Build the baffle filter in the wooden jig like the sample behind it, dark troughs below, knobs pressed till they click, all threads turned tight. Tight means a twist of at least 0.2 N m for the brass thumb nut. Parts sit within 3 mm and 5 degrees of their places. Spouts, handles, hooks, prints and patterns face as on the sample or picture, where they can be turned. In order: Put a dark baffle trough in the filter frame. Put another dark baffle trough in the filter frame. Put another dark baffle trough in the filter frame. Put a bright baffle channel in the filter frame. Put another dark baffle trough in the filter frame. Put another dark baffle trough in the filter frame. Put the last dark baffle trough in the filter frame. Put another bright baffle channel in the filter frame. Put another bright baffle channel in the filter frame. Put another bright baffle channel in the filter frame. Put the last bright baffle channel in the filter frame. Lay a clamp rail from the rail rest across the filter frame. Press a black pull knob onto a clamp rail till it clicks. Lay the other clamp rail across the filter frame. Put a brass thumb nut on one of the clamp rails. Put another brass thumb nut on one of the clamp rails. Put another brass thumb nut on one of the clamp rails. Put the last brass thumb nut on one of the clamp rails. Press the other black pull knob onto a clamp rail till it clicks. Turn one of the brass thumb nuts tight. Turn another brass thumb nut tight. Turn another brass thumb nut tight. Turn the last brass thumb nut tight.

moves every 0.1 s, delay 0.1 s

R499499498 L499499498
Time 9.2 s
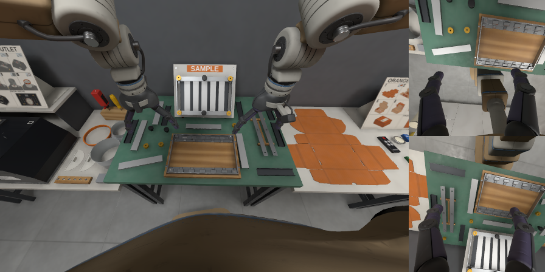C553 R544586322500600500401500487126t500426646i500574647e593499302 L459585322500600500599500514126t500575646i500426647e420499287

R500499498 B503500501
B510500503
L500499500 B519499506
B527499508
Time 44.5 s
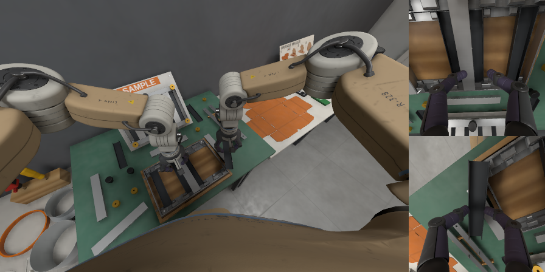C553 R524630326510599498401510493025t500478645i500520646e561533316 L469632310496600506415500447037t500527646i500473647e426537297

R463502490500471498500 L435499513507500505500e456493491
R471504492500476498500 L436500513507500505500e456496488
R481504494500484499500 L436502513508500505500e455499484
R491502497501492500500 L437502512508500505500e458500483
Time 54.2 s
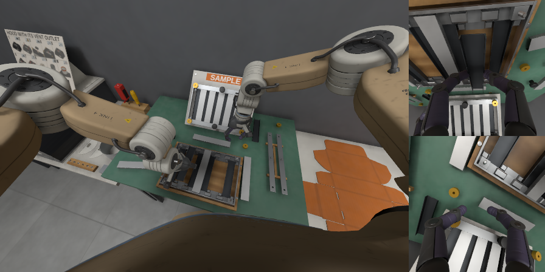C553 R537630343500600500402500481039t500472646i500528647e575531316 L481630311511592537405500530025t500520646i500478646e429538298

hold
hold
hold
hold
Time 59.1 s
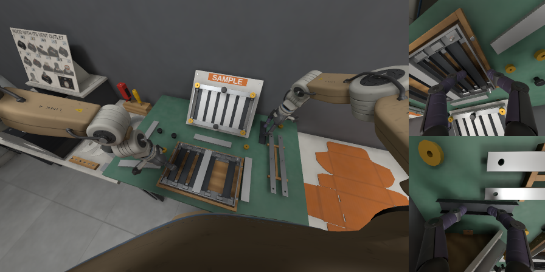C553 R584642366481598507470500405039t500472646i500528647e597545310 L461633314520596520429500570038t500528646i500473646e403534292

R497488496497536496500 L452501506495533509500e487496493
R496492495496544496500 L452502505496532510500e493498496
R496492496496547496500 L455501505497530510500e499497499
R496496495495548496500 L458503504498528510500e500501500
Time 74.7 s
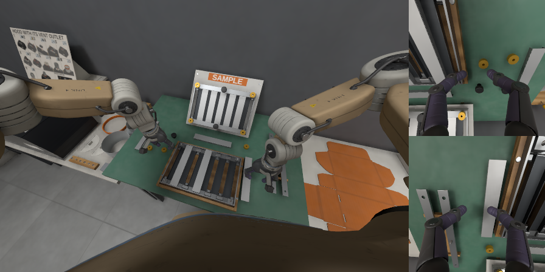C553 R555637297501600500403502526039t500472646i500528647e595538312 L453632335506599516404501529038t500528646i500473646e413536295

L454502532510500497500
L457503531510500497500
R499498498 L460504529510500498500
L465506525509500498500
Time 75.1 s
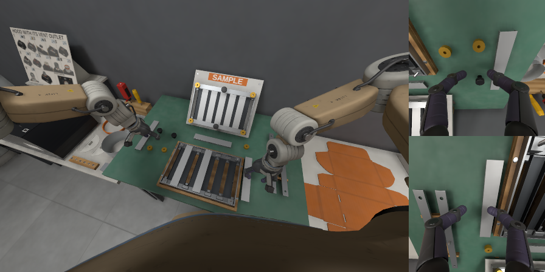C553 R554637298500600500403500526039t500472646i500528647e597539311 L435633349510595530404501529038t500528646i500473646e401538291

L471507520508500498500
L482506512506500498500
L491504506
R501499499 L497501502502500500500e503499501
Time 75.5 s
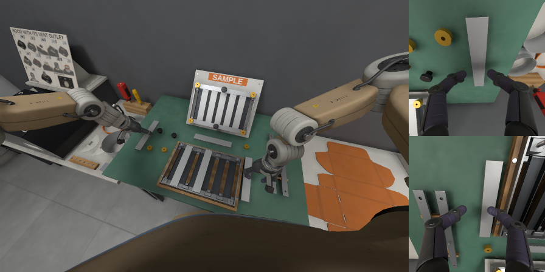C553 R554636297500600500403500526039t500472646i500528647e597539311 L425636357512592538404501529038t500528646i500473646e395542287

Le503498501
hold
L501498498
hold
hold
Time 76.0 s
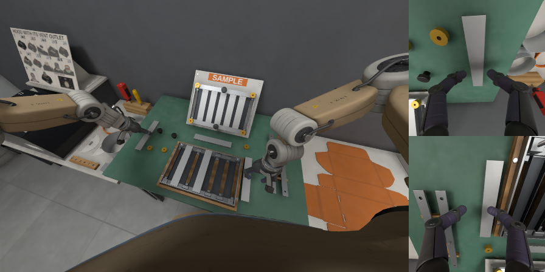C553 R554637297500600500403500526039t500472646i500528647e597539311 L424637357512591539404500529038t500528646i500473646e395543288

hold
hold
hold
R501499499 L502498499
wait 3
R500499504
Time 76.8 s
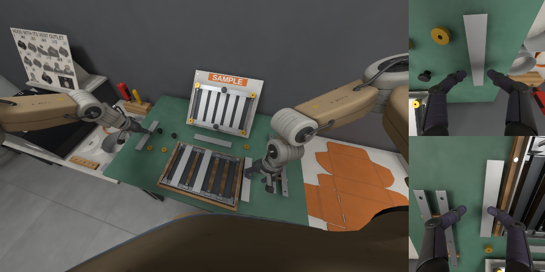C553 R555637297500600500403500526039t500472646i500528647e598539311 L425637357512591539404500529038t500528646i500473646e395542288

R500498513499500501500
R500496530496500501500
R501495546495500501500e504489498 Le502502501
R501497553494500502500e497492502
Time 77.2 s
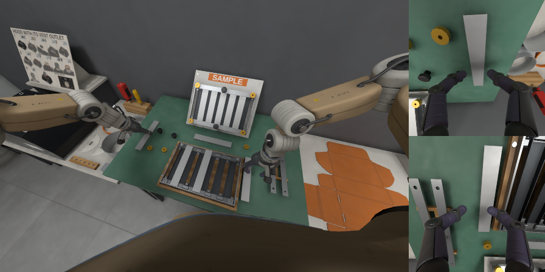C553 R555636306499600497403500526039t500472646i500528647e600538310 L425637357512591539404500529038t500528646i500473646e395542288

R500500551495500502500e489496505
R500506537496500501500 L500499498
R500512523497500501500
R501515509
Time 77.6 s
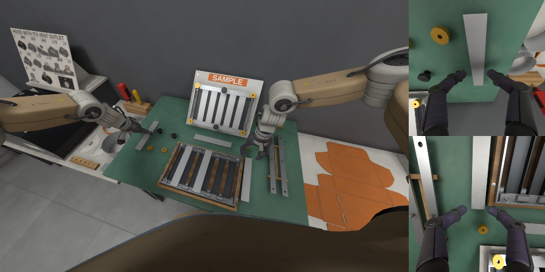C553 R555638324497599489403500526039t500472646i500528647e597536311 L425637357512591539404500529038t500528646i500473646e395543287

R501514501
R500510497
R499507497t500504500i500495500
R499505498
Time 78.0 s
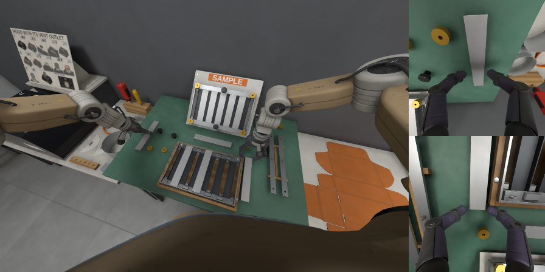C553 R555644325497599488403500526039t500472646i500528647e594540312 L425637357512591539404500529038t500528646i500473646e395543287

R500503498t500504500i500495500
R500501498t500504500i500495500
Rt500504500i500495500
Rt500501500i500499500
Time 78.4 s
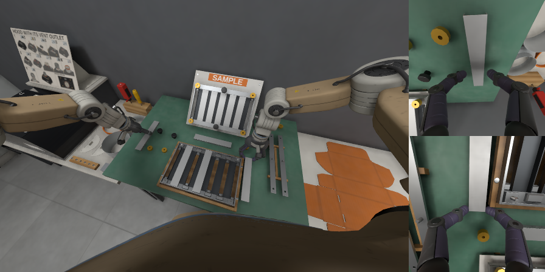C553 R554645325497599488403500526030t500477646i500524647e594542312 L425637357512591539404500529038t500528646i500473646e395543287

R502500498t500510497i500485495
R504500497t500519492i500471487
R506500497t500526488i500462480
R509499496
R511499495i500462481
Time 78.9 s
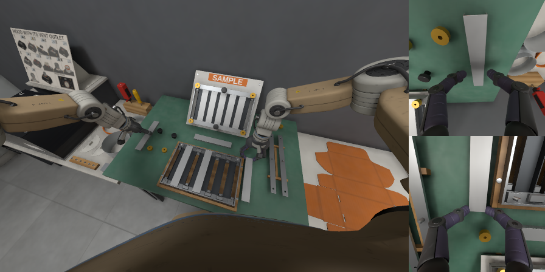C553 R556645325496599488403500526026t500479645i500522646e595542312 L425637357512591539404500529038t500528646i500473646e395543287

R512499496
R510499496t500519492i500471487
R507499497t500507498i500489497
Rt500499500i500501500
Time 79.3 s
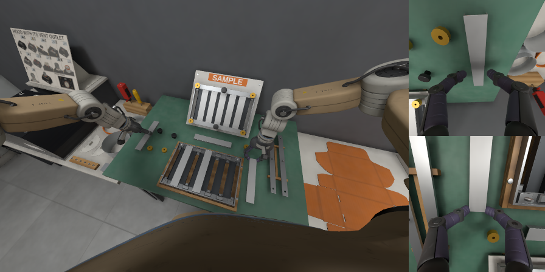C553 R560645324496599488403500526025t500479645i500521646e599541310 L425637357512591539404500529038t500528646i500473646e395543288

Rt500497500i500503500
R501498499t500496500i500504500
R500494498
R499490495
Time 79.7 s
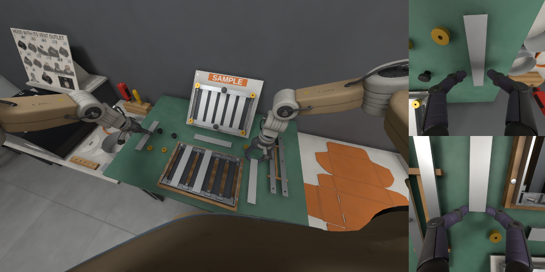C553 R561645323497599488403500526032t500476645i500524646e600541310 L425637357512591539404500529038t500528646i500473646e395543288

R496484484502500499500t500498500
R493481472504500499500
R489484458506500499500t500498500i500501500e502494499
R487490450506500498500t500499501e494498503
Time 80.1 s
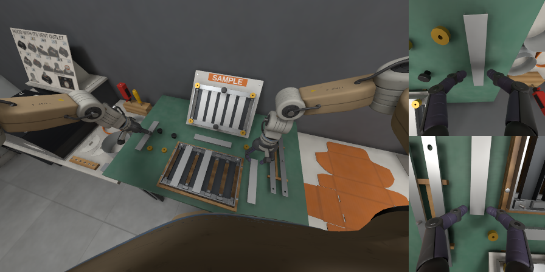C553 R559640318497600491403500526036t500473645i500526646e602538309 L425637357512591539404500529038t500528646i500473646e395543287

R487495453505500498500e486502507
R489497462504500499500
R494498476
R497499488
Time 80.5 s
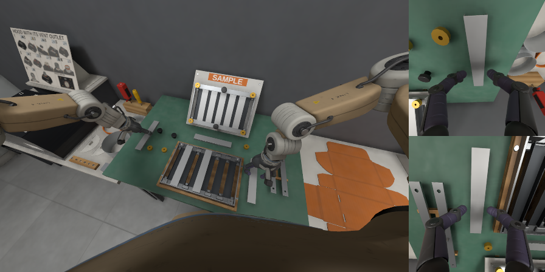C553 R554637300500600500403500526038t500472646i500527646e598538311 L425637357512591539404500529038t500528646i500473646e395543288

hold
R500499498500500500500
hold
hold
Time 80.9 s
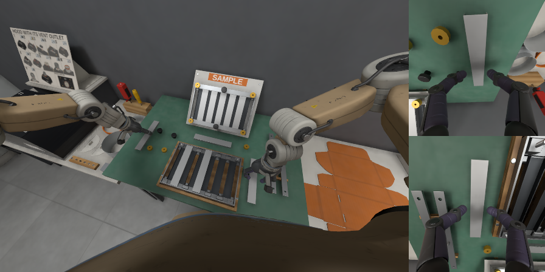C553 R554637297500600500403500526038t500472646i500527646e597539311 L425637357512591539404500529038t500528646i500473646e395543288

hold
R501500501
R501503503
R502508505500501499500
R502512507
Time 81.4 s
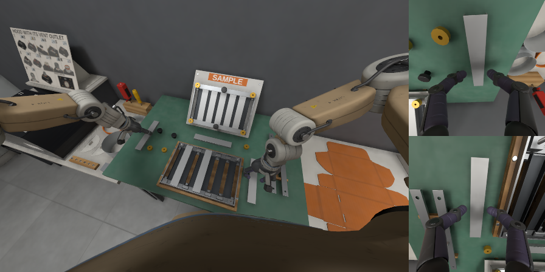C553 R554638298500600500403500526038t500472646i500527646e597539311 L425637357512591539404500529038t500528646i500473646e395543288

R501513505
R501513502t500506500i500496501
R500509499
R500505499t500506499i500496500
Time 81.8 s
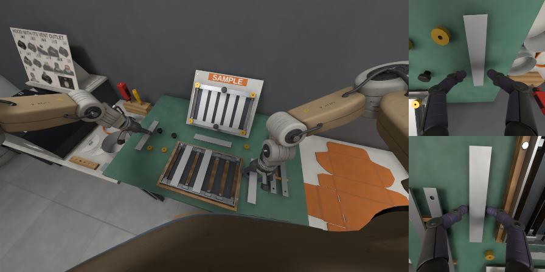C553 R554644300501600500404501527034t500475646i500526647e597543311 L425637357512591539404500529038t500528646i500473646e395543288

Rt500506500i500494500
Rt500505499i500492498
R500498499t500515495i500477492
R500496499t500523489i500464483
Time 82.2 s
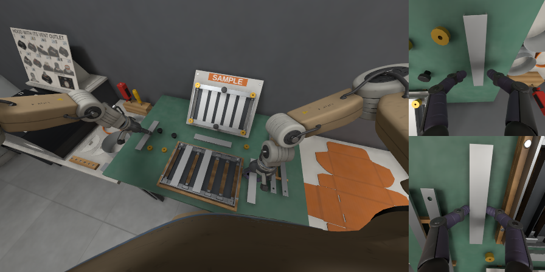C553 R554645301500600500404500527028t500479647i500524647e597544311 L425637357512591539404500529038t500528646i500473646e395543288

R500491499t500526487i500461480
R497485499t500527487i500461479
R488476499499501500500
R476470501498501501500
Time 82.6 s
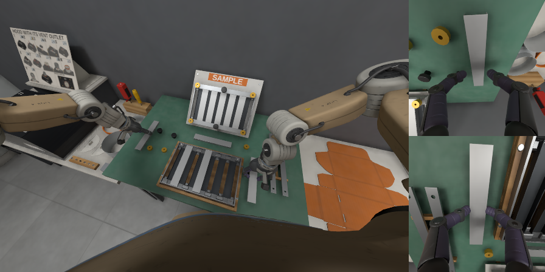C553 R553641301500600500404500527025t500481646i500523647e597542311 L425637357512591539404500529038t500528646i500473646e395543288

R460470502497501501500i500460479
R449475503497501501500e454483512
R446487502497500501500e451491510
R451499501497500501500
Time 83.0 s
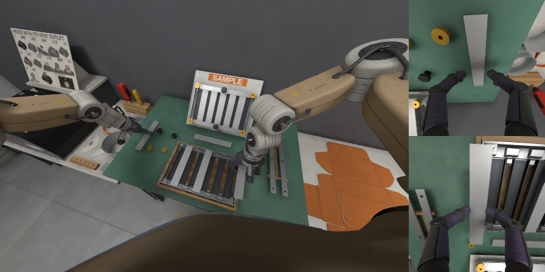C553 R537631302499600496404500529025t500481646i500523647e584536315 L425638357512591539404500529038t500528646i500473646e395543288

R464507499
R478508499499501501500
R491506499
hold
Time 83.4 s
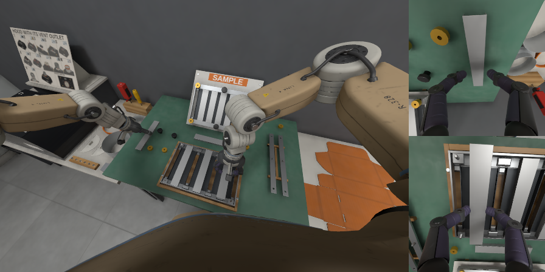C553 R523633302498600493404501529025t500481646i500523647e570537316 L425637357512591539404500529038t500528646i500473646e396543287

hold
hold
hold
hold
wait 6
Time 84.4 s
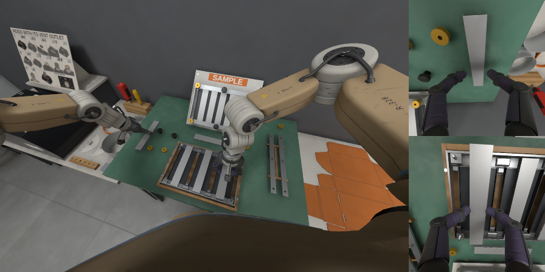C553 R523634302498600493404500529025t500481646i500523647e570538316 L425637357512591539404500529038t500528646i500473646e395543288

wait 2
R502499499
R502500498
R502503498
R502505498499500500500
R502507498
